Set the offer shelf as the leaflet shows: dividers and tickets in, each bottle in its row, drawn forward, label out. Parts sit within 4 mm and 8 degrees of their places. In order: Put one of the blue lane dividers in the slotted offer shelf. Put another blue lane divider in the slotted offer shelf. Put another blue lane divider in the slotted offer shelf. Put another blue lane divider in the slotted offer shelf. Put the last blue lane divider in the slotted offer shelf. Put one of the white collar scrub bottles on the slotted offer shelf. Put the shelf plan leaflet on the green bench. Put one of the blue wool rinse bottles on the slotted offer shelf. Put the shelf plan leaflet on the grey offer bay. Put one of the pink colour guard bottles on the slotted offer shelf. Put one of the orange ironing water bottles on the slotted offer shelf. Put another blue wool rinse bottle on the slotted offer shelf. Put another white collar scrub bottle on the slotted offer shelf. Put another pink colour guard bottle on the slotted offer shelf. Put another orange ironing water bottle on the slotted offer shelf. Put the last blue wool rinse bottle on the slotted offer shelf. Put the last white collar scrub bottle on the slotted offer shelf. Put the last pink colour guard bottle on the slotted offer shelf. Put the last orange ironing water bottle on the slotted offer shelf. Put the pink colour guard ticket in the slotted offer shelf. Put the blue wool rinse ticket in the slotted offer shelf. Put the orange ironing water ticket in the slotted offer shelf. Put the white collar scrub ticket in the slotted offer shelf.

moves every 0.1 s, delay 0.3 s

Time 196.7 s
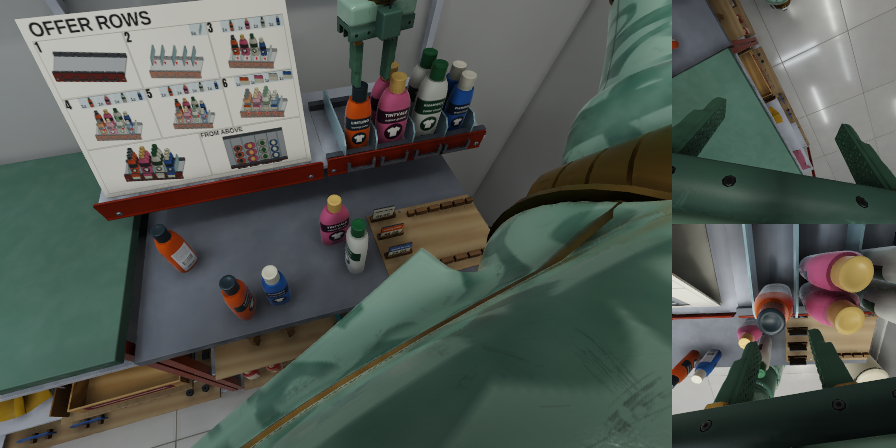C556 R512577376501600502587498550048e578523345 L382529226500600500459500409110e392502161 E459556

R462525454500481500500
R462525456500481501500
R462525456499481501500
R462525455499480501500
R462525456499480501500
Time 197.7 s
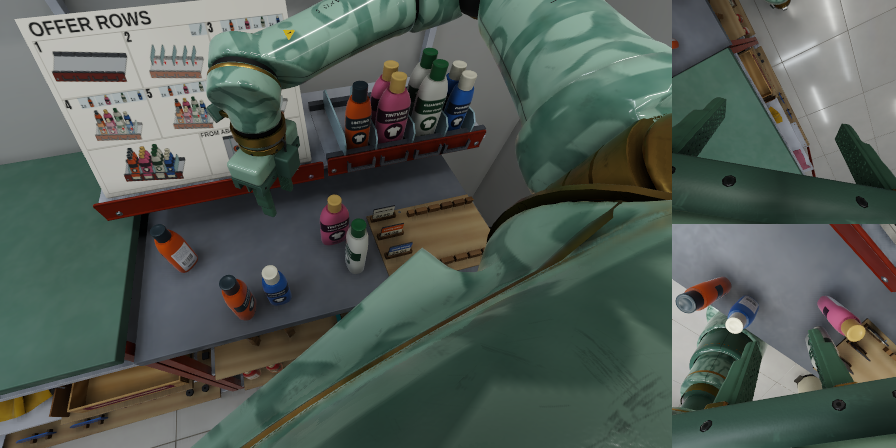C556 R473602330500600502536498593048e542527353 L382529226500600500459500409110e392502161 E459556

R469525463500485501500
R475525471500488501500
R485522483500493501500
R493516492
R498509497
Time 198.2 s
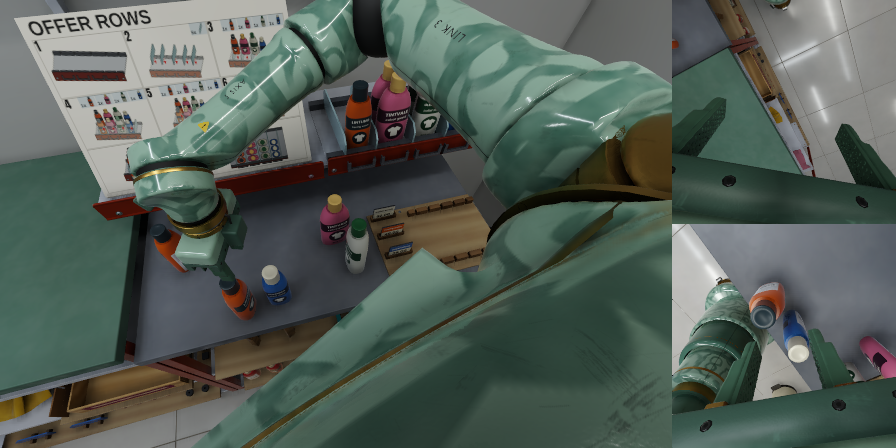C556 R455616308500600502504498600048e513535346 L382529226500600500459500409110e393501161 E459556

hold
hold
hold
R500508500
R500517500
R500520500500499500500
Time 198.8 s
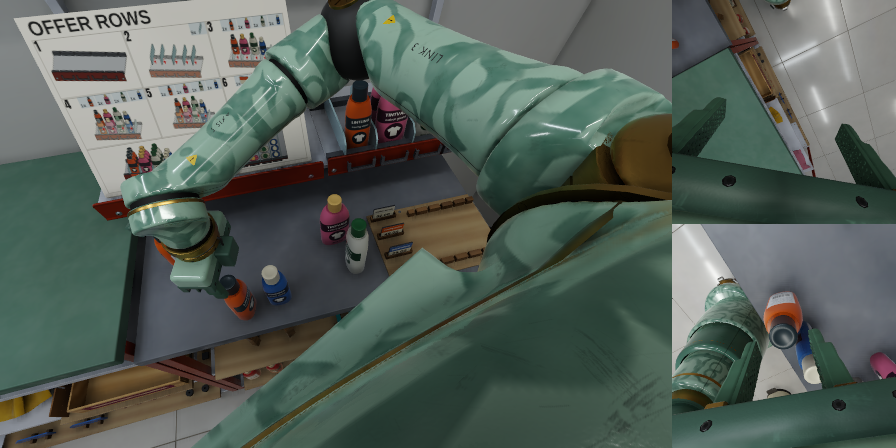C556 R452622305499600502500498600048e507540343 L382529226500600500459500409110e392501161 E459556

R500518500
R500511500
hold
hold
hold
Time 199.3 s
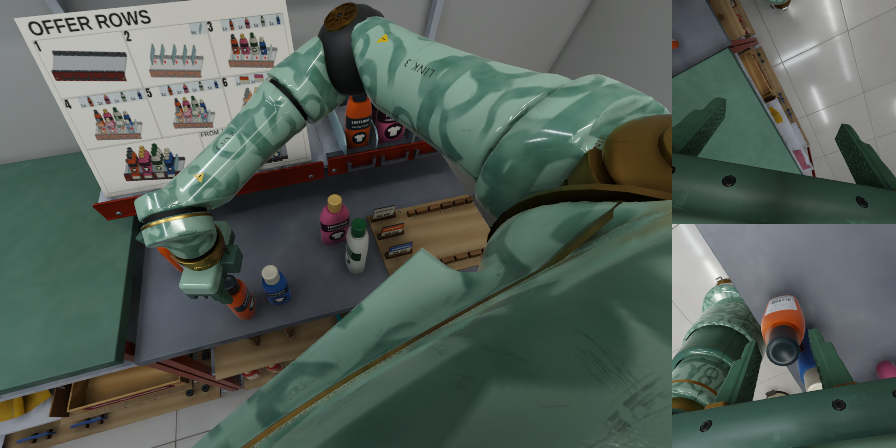C556 R451631305500600502499498600048e506546342 L382529226500600500459500409110e393501161 E459556

R500499500500500500460
R500499500500500500460
R500499500500500500460
R501500500500500500490
R501494500500500500490
R501483501500500500490
